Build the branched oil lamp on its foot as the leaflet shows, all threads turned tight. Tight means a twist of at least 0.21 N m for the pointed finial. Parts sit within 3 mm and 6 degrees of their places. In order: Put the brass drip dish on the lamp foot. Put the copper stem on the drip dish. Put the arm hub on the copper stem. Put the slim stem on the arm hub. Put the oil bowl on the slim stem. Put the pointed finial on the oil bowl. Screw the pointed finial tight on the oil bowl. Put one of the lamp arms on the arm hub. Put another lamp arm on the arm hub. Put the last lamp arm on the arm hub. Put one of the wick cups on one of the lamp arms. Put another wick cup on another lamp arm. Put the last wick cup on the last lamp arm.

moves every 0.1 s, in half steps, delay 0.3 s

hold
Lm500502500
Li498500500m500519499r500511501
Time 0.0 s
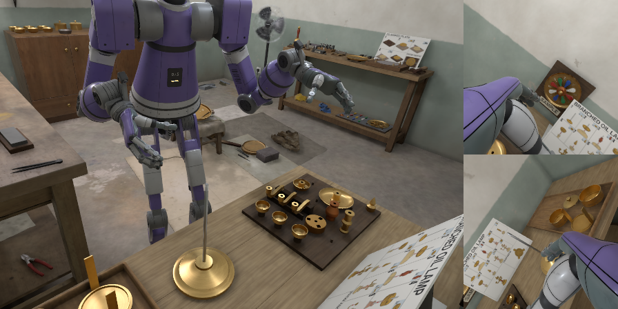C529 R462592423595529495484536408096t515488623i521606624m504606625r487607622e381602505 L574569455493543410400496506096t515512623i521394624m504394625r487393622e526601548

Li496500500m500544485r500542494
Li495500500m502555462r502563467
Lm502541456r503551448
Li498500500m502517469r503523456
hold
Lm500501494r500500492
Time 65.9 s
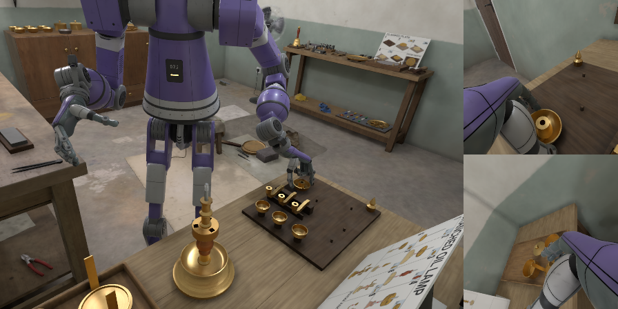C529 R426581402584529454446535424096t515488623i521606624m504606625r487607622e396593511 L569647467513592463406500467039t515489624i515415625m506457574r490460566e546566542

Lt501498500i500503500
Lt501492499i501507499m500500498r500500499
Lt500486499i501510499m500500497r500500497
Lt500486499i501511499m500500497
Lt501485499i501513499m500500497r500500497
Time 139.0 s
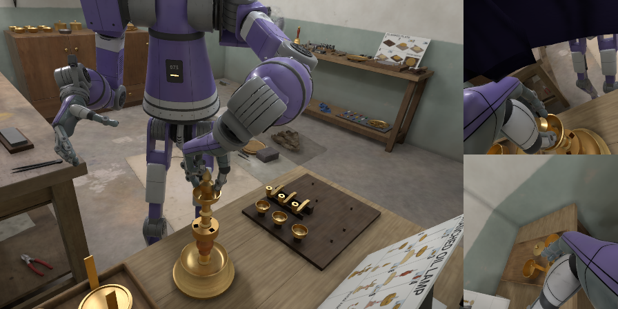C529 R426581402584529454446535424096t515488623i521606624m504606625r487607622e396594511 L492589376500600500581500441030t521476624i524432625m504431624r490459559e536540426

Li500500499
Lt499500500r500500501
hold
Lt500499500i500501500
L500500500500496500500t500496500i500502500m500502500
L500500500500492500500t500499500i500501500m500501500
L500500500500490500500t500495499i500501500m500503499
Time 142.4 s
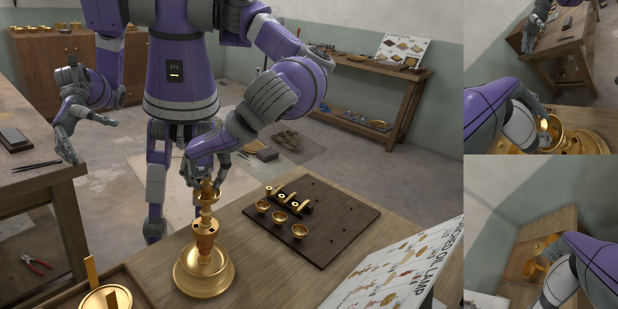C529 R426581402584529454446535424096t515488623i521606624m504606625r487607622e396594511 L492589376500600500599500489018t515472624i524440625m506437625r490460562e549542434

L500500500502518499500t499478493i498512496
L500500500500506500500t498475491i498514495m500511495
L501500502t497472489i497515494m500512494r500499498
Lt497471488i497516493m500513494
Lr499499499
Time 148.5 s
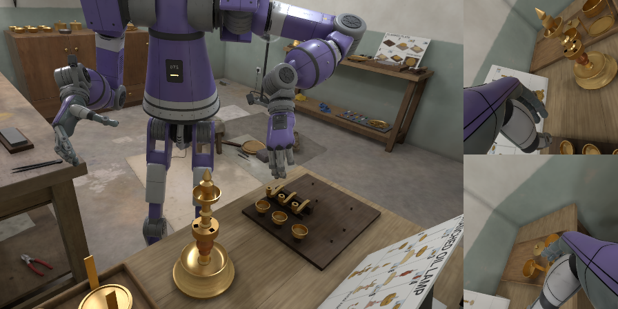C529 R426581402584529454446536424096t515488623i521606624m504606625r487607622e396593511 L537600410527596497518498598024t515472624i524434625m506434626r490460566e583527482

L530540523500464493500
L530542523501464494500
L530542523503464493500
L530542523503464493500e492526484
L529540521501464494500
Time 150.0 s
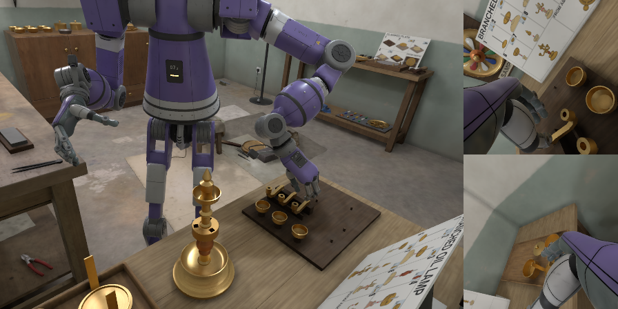C529 R426581402584529454446535424096t515488623i521606624m504606625r487607622e396594510 L560629429529592527433500574024t515472624i524434625m506434626r490460566e578544477

hold
hold
L499510498
L501522497
L501538497
L501546497
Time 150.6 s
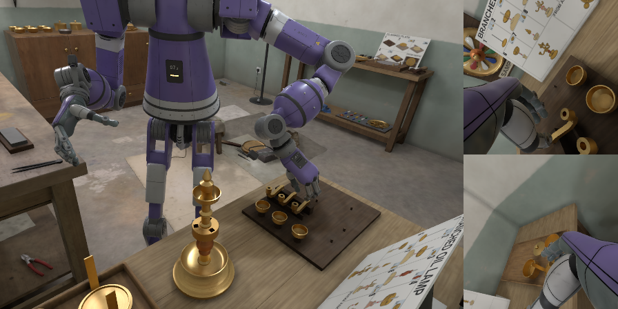C529 R426581402584529454446535424096t515488623i521606624m504606625r487607622e396594510 L560629429530591528432499574024t515472624i524434625m506434626r490460566e577545477

L503544501497498499500
L505536504
L506528506
L506520506
L505510504
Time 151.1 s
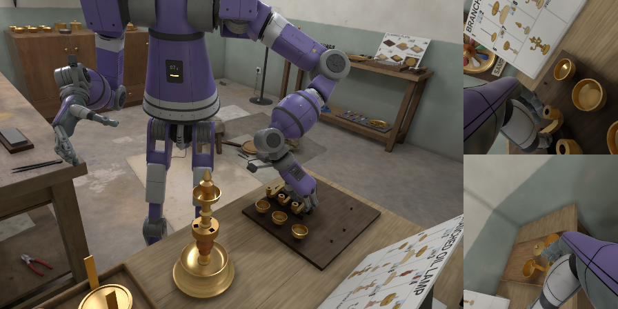C529 R426581402584530454446536424096t515488623i521606624m504606625r487607622e396594510 L560640428530591528432500573024t515472624i524434625m506434626r490460566e575550475

hold
hold
Lt500497500i500502500m500503500
Lt500495500i500505500m500506500
Lt500495500
Lt500496500i500505500m500506500
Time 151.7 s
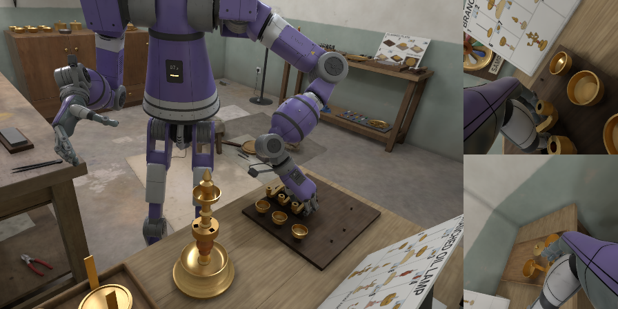C529 R426581402584529454446535424096t515488623i521606624m504606625r487607622e396594510 L561643429530592527432500573023t515472624i524434625m506434626r490460566e574552476

Lt500496500i500505500m500506500
Lt500496500i500505500m500506500
Lt500501500i500506500m500506500
Li500506500m500501499
Li500506500
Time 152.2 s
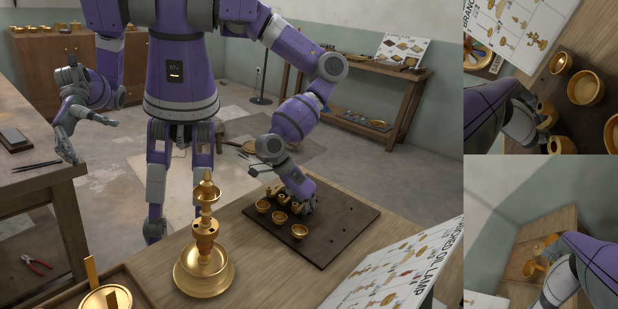C529 R426581402584529454446535424096t515488623i521606624m504606625r487607622e396594510 L562643429530592527432500573010t515467625i524441626m506443626r490460566e574552476

Lt501493498i500502499m500504498
L497502499t501486496i499504497m499507497r500500498
Lt502480494i498506496m499509496r500500497
Lt502481494i498507497m499509496
Lr500500497
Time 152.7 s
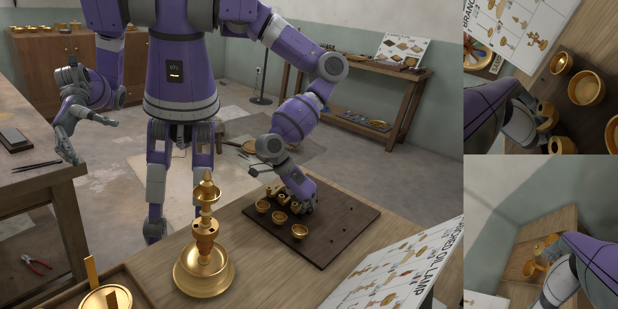C529 R426581402584529454446535424096t515488623i521606624m504606625r487607622e396594510 L562643429530592527432500573007t515468624i524446626m507446625r490460566e574552476

Lm500510496r500500497
Li499508497
Lm499510495r500500497
L500500500
R494506502501500504500e485496503 L497488499
R486512505502498511500e471492503 L497474499r500499498
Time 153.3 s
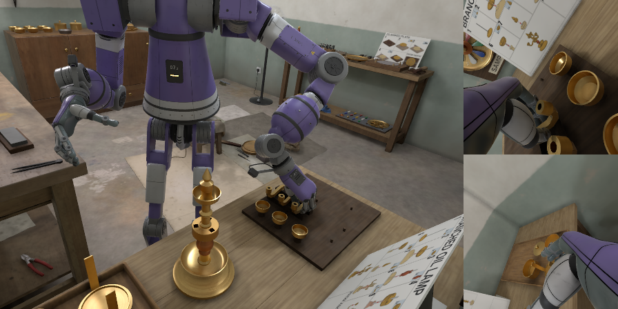C529 R426581402584529454446535424096t515488623i521606624m504606625r487607622e396594510 L561643429530592527432500573005t515466624i523446625m507446626r490460561e574552476

R476520507505498518500e466490504 L501460497
R466528511508498526500 L500454493
R463534513510498532500 L502454477502502499500t501485495i498506498m499509496r500499499
R460538512508496533500 L504456456502504499500t501487496i498505498m500508496e504482485
R460538512509496535500 L506450433500506500500t501485495i498506498m500509496r500499499e500482476
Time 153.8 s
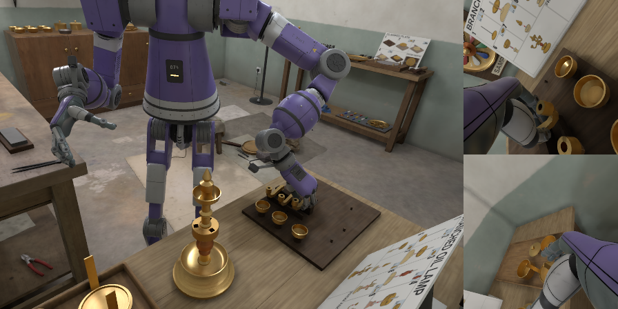C529 R423584403582537456444532424096t515488623i521606624m504606625r487607622e391592511 L561638429529592527432500573005t515466624i524446625m506446626r490459557e575549476

R458538514509496535500 L504446417500506500500t501483494i499508497r500499499
R458538514509496535500 L504442410500508500500t500482494i499508497m499509495
R460540512509498535500 L506444412500508500500m498510495
R463538513509498535500 L507444413500508500500
R461538514509496535500 L506442412500508500500
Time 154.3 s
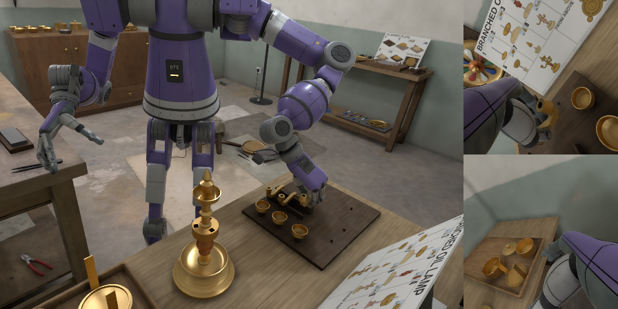C529 R412595407567564462438520424096t515488623i521606624m504606625r487607622e382589513 L562625415531591526435500576005t516466624i523445626m507446626r490457556e576545472

R463536513508496533500 L505444415498508501500
R466534511507498529500 L503446416498508501500
R477526508506498523500 L499446413499508498500e475492449
R486516505505498514500 L492450416499508498500e470490445
R492508503502500506500 L481456419500508500500
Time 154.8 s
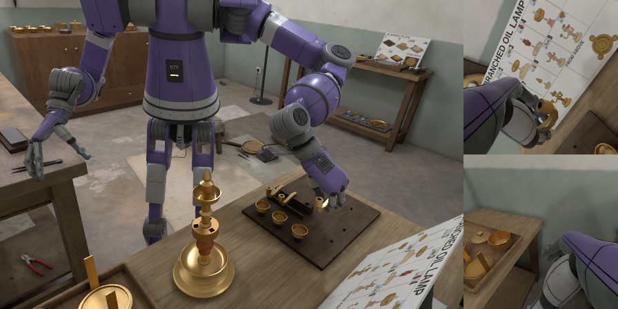C529 R400606411543585470436505423096t515488623i521606624m504606625r487607622e376586515 L564609391532591524441499581005t515466624i524445625m506446626r490457556e572544462

L472462423498508501500
R500500500500500500500 L457474430497506499500
L446478430499508498500
L434486434499508498500
L424492438499508498500
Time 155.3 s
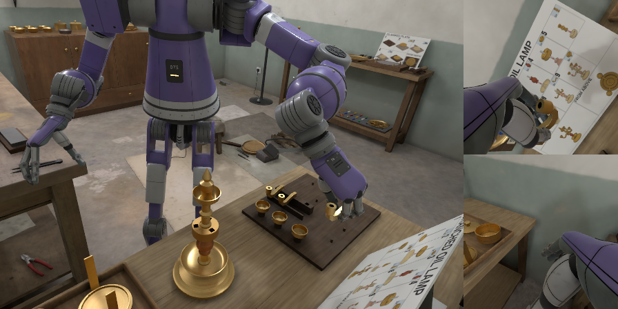C529 R396611412533591473437500423096t515488623i521606624m504606625r487607622e375585516 L561597368534592522447499585005t515466624i524445625m506446626r490457556e563543447

L419498444500508500500
L413498443498508501500
L411500444498508501500e413488453
L410500442499508498500e402482455
L413498446499508498500
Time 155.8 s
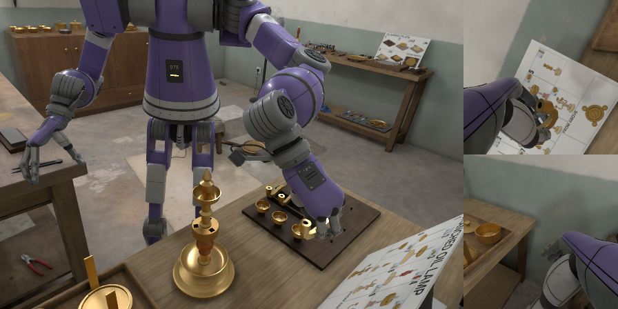C529 R396610412533591473437500423096t515488623i521606624m504606625r487607622e375585515 L542593350536591520453499588005t515466624i524445625m506446626r490457556e544543431

L411502451498508501500
L419502466498508501500
L420504482497508499500t499483494m500510494
L425508500497508499500
L429512517500508500500
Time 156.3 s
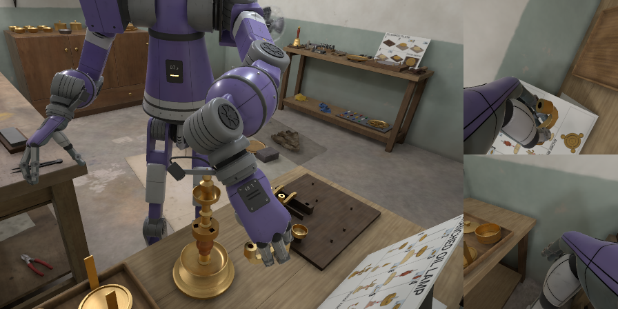C529 R396610412533591473437500423096t515488623i521606624m504606625r487607622e375586515 L518594335537591517459499591005t515466624i524445625m506446626r490457556e516539420

L433518536500508500500
L437518553500508500500
L443520570500508500500e546536515
L446520580500506500500e542534515
L445524586501506502500e531534518
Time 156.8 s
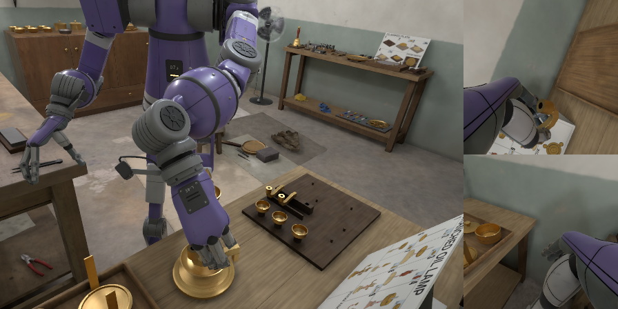C529 R396610412533591473437500423096t515488623i521606624m504606625r487607622e375586515 L498596336538591513466500594005t515466624i524445625m507446625r490457556e505541420

L445526586503506501500e518534517
L447522582503506501500
L453520573503506501500
L465514555
L477510535502502499500
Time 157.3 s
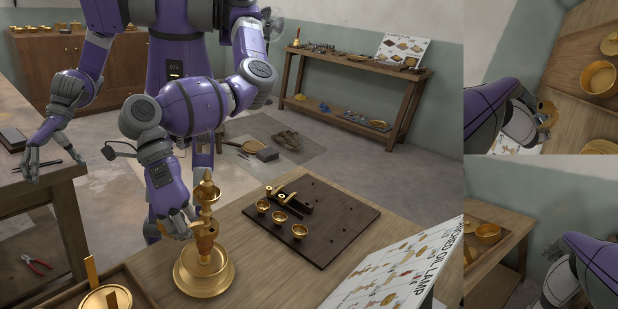C529 R396610412533590473437500423096t515488623i521606624m504606625r487607622e375585515 L482602358539592510473501596005t515466624i524445625m507446625r490457556e515551425

L488504518
hold
L500500500501500502500
hold
L503500501
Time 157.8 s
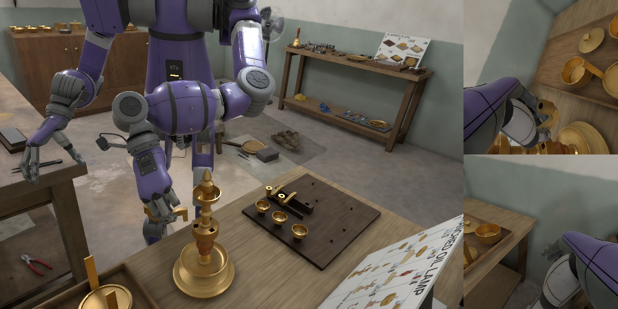C529 R396610412533591473437500423096t515488623i521606624m504606625r487607622e375585515 L474606370540591509477501597005t515466624i524445625m507446625r490457556e515556427

L510500500499502503500
L518502502499504506500
L525506505499504506500
L525508505499504506500
L517510503501504504500
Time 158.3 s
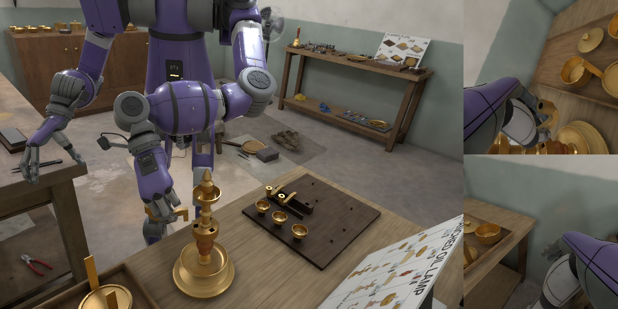C529 R396610412533591473437500423096t515488623i521606624m504606625r487607622e375585515 L474606371538592509477500597005t515466624i524445625m507446625r490457556e516557428

L508512502
L503510501
L502510499
L500508500
L498508501
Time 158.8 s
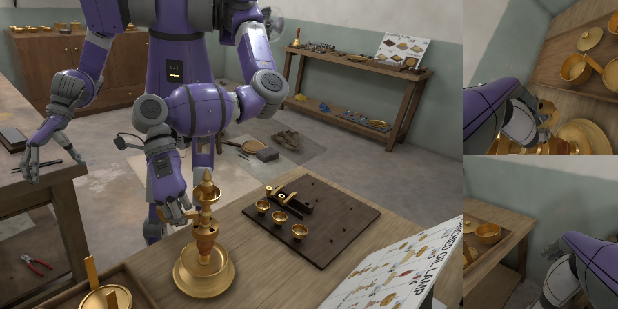C529 R396610412533591473437500423096t515488623i521606624m504606625r487607622e375585515 L479608371535593507481499598005t515466624i524445625m507446625r490457556e523558430

hold
hold
hold
L500506500
L500512500
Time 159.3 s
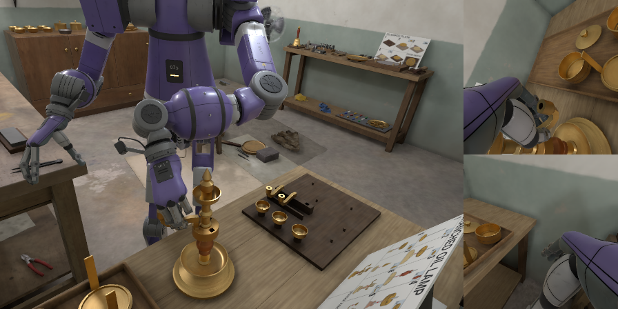C529 R396610412533591473437500423096t515488623i521606624m504606625r487607622e375585515 L479611371535593508481499598005t515466624i524445625m507446625r490457556e523559430

L500514500
L500514500e500498500
hold
hold
L500500500
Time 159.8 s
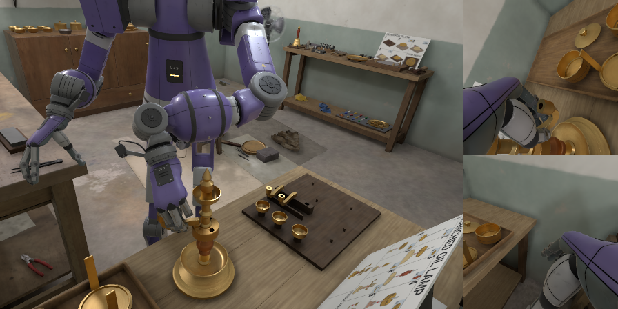C529 R396610412533591473437500423096t515488623i521606624m504606625r487607622e375586515 L479613371535593508481499598005t515466624i524445625m507446625r490457556e523560431

Lt501483494i498507497m498511494
Lt500484495i498506498
L500500500t500492498i499503499m499505498
Lt499500500i501500500m501500500
Lt500501500i501499500m501499500
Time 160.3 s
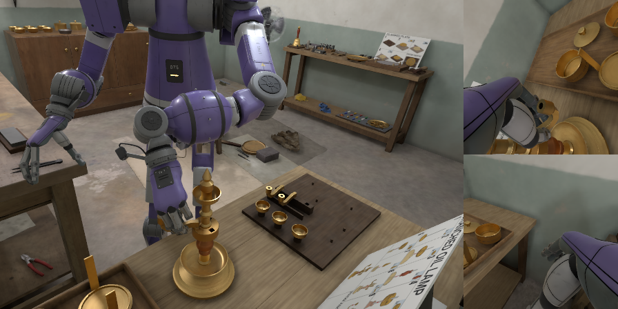C529 R396610412533591473437500423096t515488623i521606624m504606625r487607622e375585515 L479614371535593508481499598005t515466624i524446625m507446625r490457556e523559431

Lt500501500i500498500m500498500
Lt500501500i500498500m500498500
Lt500503500i500497500m500497500
Lt500506500i500493500m500492500r500502504
Lt500504500m499492500r500503506
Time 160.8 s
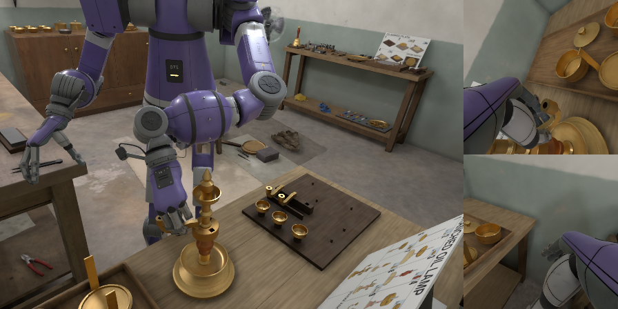C529 R396610412533591473437500423096t515488623i521606624m504606625r487607622e375585515 L479614371535593508481499598010t515468625i524444626m507444625r490457556e523559431

Lt500501500r500502508
Lt500498500i500498500m499498500
Lr500500504
hold
hold
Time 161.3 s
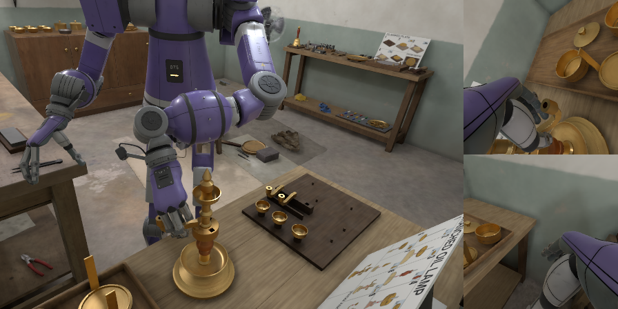C529 R396610412533591473437500423096t515488623i521606624m504606625r487607622e375585515 L479614371535593508481499598022t515473625i524436626m507436625r490460563e523559431

L496486501t500502500i500498500m500498500r500500501
L492470498
L494448499
L497432502498502501500t500500499
L493424507499512503500
L488428515502522506500m500501500
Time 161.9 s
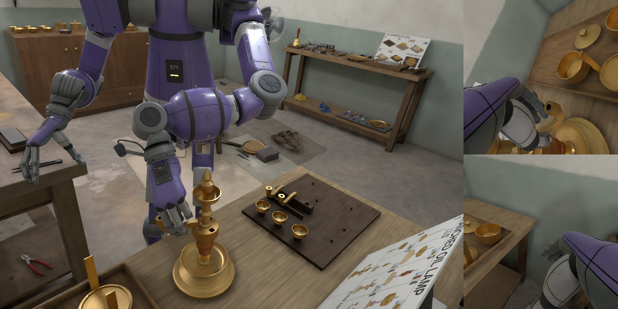C529 R396610412533591473437500423096t515488623i521606624m504606625r487607622e375585515 L479611371535593507481499598023t515472625i524434626m506434625r490460566e522558430

L483432518501530509500e535470495
L483438521501534509500
L488446525501534509500
L496452529502534511500
L507462536504536509500
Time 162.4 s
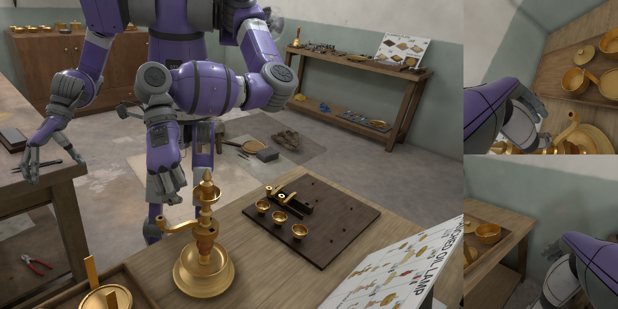C529 R396610412533590473437500423096t515488623i521606624m504606625r487607622e375585515 L476592374531595502496499600023t515472624i524434626m506434625r490460566e529552428

R500500500 L519474543506536508500
L532486548508534509500
L541496550508534509500
L546500554508534509500
L546500554508534509500
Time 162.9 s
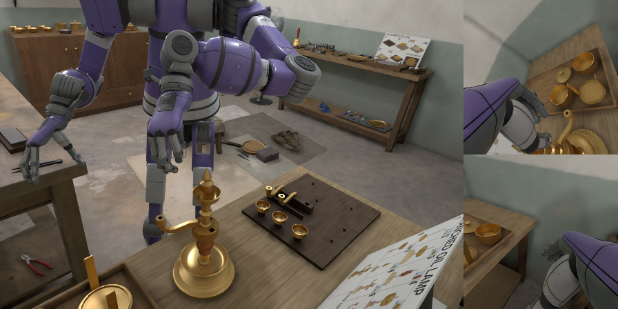C529 R396610412533590473437500423096t515488623i521606624m504606625r487607622e375585515 L476580383523597495530498595023t515472624i524434626m506435625r490460566e543547432

L549502554510536508500
L549502554510534508500
L549500554508534509500
L549502554508536509500
L549502554510536508500
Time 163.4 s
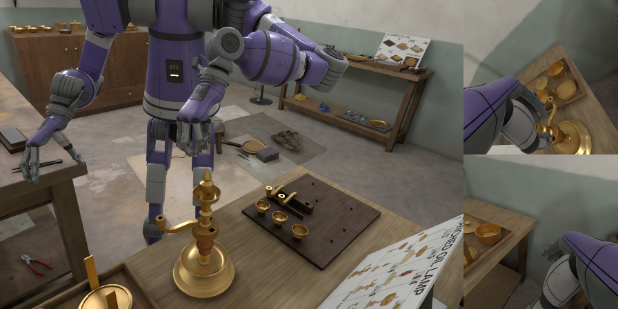C529 R396610412533590473437500423096t515488623i521606624m504606625r487607622e375585516 L487580397514599496560495580023t515472624i524434626m506435625r490460566e564543448

L547502552509534506500
L547502552509534506500
L547502552510534508500
L547506548510534508500
L546512546510536508500
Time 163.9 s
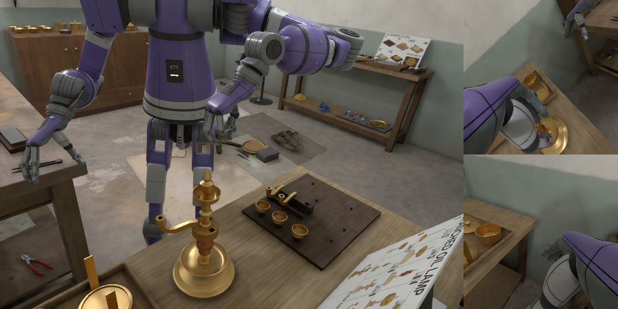C529 R396610412533590473437500423096t515488623i521606624m504606625r487607622e375585516 L500580413506600500583495555023t515472624i524434626m506435625r490460566e578533468

L542522541511536505500
L542528537509534503500
L538536532510534500500
L536542529512536499500
L532550522511536498500
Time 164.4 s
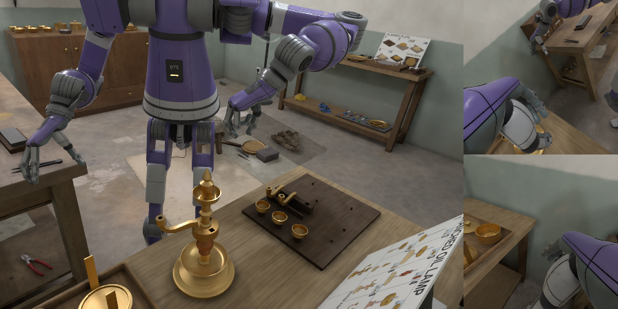C529 R396610412533590473437500423096t515488623i521606624m504606625r487607622e375585516 L512582426500600507597498524023t515472624i524434626m506435625r490460566e583524482

L532558519509536496500
L531560518511536495500
L530560519511534495500
L528560517509534496500e488530472
L528560517509534496500
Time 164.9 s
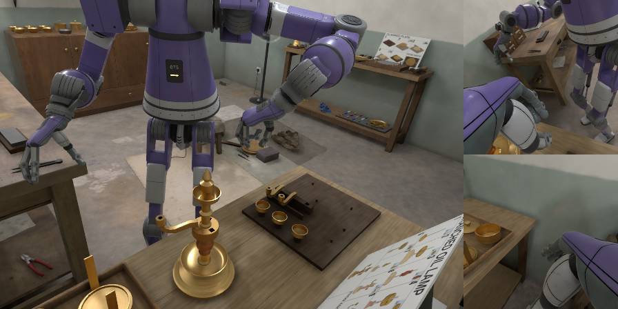C529 R396610412533591473437500423096t515488623i521606624m504606625r487607622e375585515 L522595434504599515600497491023t515472624i524434626m506435625r490460566e582527480

L528562517509536496500
L530562519509536496500
L530560519511534495500
L528558517511534495500
L527556515509534496500
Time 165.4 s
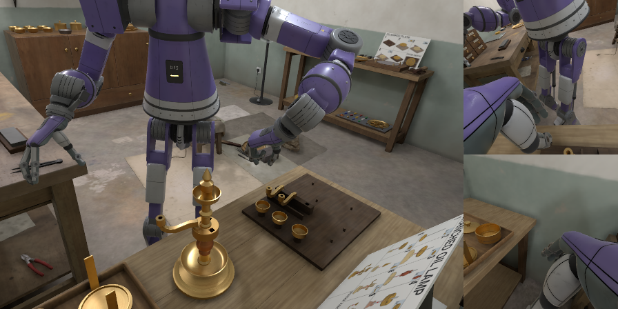C529 R396610412533591473437500423096t515488623i521606624m504606625r487607622e375586515 L530612439514597522591497458023t515472624i524434626m506435625r490460566e579537473

L525552515507530496500
L519538514505522497500
L513524508503516498500
L505512504
hold
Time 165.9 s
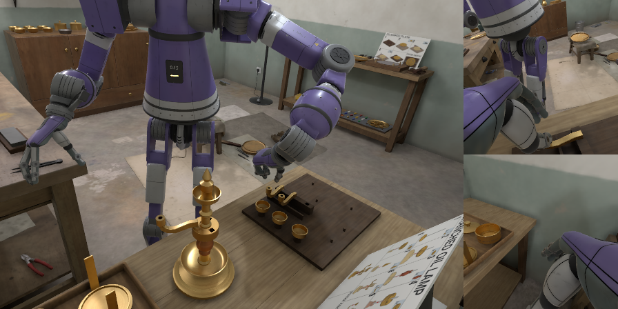C529 R396610412533591473437500423096t515488623i521606624m504606625r487607622e375586515 L538626444523594525575499433023t515472624i524434626m506435625r490460566e573547467

hold
hold
L505506504
L511514509
L520526515
L526532521
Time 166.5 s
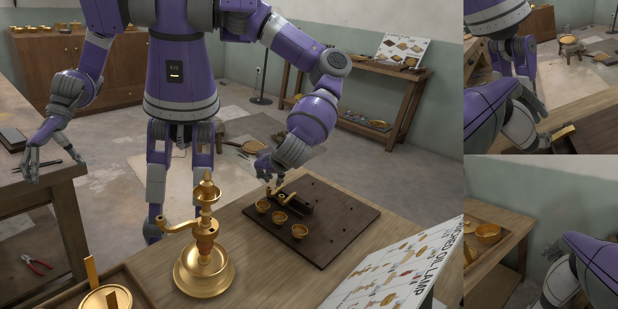C529 R396610412533591473437500423096t515488623i521606624m504606625r487607622e375586515 L540631445527593524568500427023t515472624i524434626m506435625r490460566e572549466

L522532519
L515528514
L509526510
L506520506
L502512503
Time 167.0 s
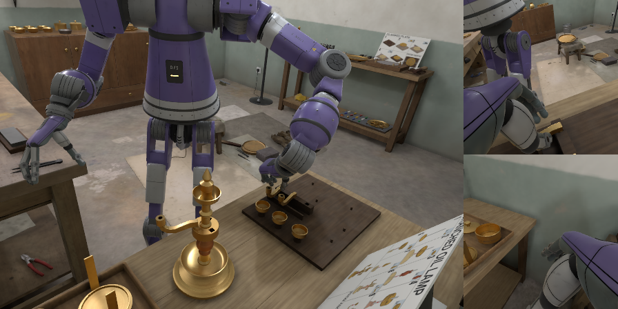C529 R396610412533591473437500423096t515488623i521606624m504606625r487607622e375586515 L545637449527593524568500427023t515472624i524434626m506435625r490460566e572550468

hold
Lt500500501
L501502502i500503500m500503500
Lt500497501i500506500m500505500
L501504502501500502500t500495500m500505500
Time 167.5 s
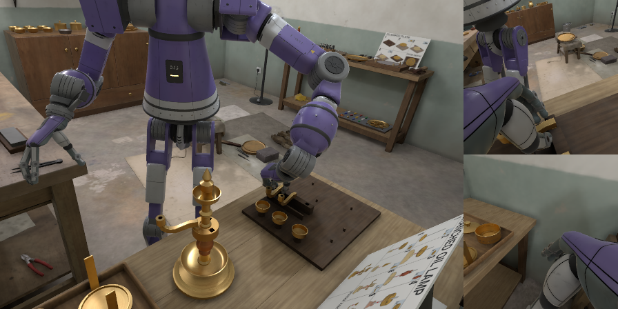C529 R396610412533591473437500423096t515488623i521606624m504606625r487607622e375586515 L547642451527593524568499427023t515472624i524434626m506435625r490460566e572552469

L501504502t500495500i500506500m500506500
Lt499494500i500506500m500506500
Lt499493500i500506500m500506500
Lt499492499i500507499m500501499
Lt499490498i499501499m500500499
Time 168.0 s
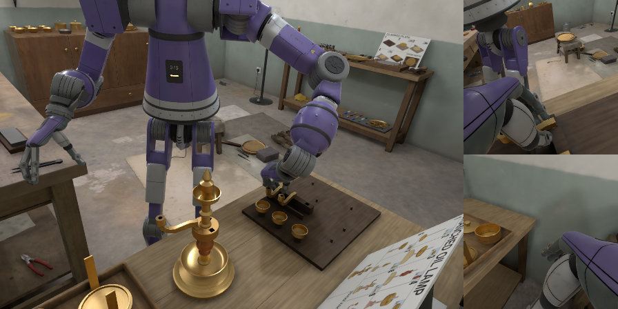C529 R396611412533591473437500423096t515488623i521606624m504606625r487607622e375586515 L547641451527593524568499426014t516470625i524441626m506441626r490460566e572551469

Lt499490498
Lt500494498i499504499m500502499
Lt500488496i499508498m499505498r500500498
Lt501483494i498511496m499508496r500500497
Lt501480493i497511496m499508496
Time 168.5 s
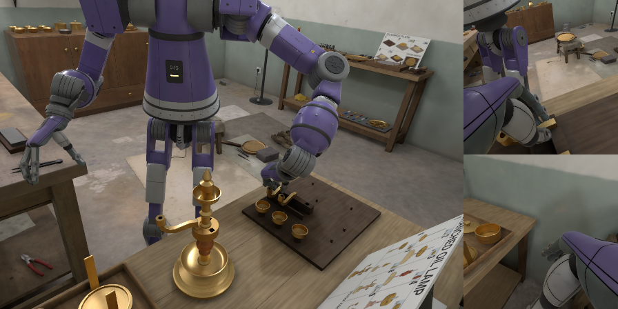C529 R396611412533591473437500423096t515488623i521606624m504606625r487607622e375586515 L547641451527593524568499426008t515466625i524443626m506443625r490460566e572551469

L501502502r500500497
L499490503m500507497r500500497
L499474503
L502460499r500500497
L501452494500496500500
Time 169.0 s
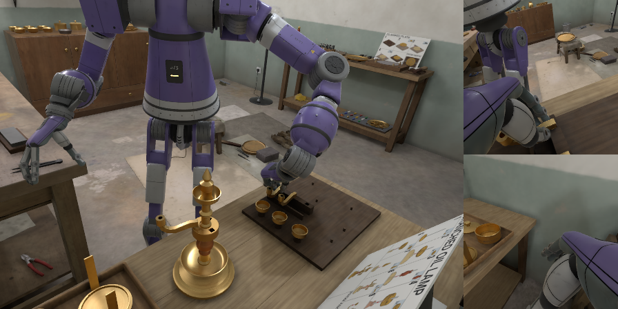C529 R396611412533591473437500423096t515488623i521606624m504606625r487607622e375586515 L547641451527593524568500426005t515465625i524445626m506445625r490460562e572551469

L499444481500488500500t503482494m499508496r500499497
L500440464500478500500e509470496
L502432450500470500500e507468493
L501428444501464502500m500509496r500499498
L499430441501462502500
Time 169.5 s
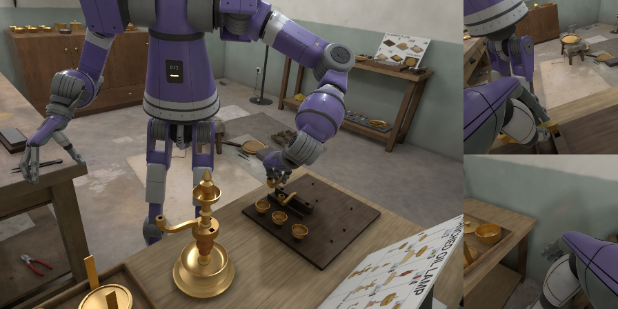C529 R396610412533590473437500423096t515488623i521606624m504606625r487607622e375586515 L547629448525593526572500431005t514465625i524446626m506444625r490459558e575546471

L496436437500462500500
L490444432500462500500
L483456429500464500500
L476468425500464500500
L470478419500462500500
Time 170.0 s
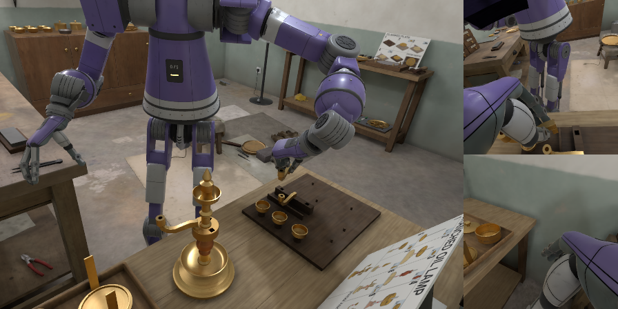C529 R396610412533591473437500423096t515488623i521606624m504606625r487607622e375585516 L546610432515593532591500460005t514465625i524446626m507444625r490458556e576539468

L463488416500462500500
L460496416499462498500
L458498413497462499500e470510455
L456500414497462499500t504482493m498509495r500499500e468506456
L457500418500462500500e466508458
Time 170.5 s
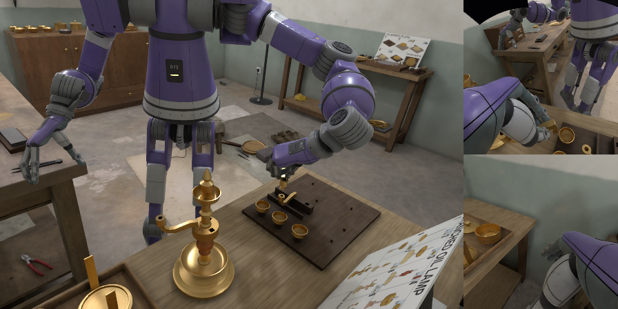C529 R396610412533591473437500423096t515488623i521606624m504606625r487607622e375585516 L537603411502593537600500494005t514465625i524446626m507444625r490458556e571542459

L456500417500462500500
L451502420497462499500
L447500422497462499500
L443502427497462499500
L439504431499462498500
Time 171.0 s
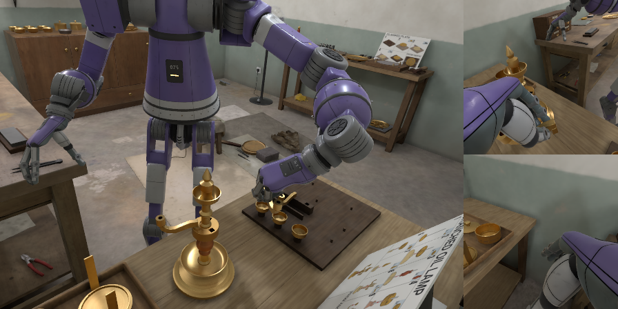C529 R396610412533591473437500423096t515488623i521606624m504606625r487607622e375585515 L525603387489593535595500530005t515465624i524446626m505445625r490457556e561545446

L437502439499464498500
L439502449497468499500
L451502463497476499500
L470502477497484499500
L485502488
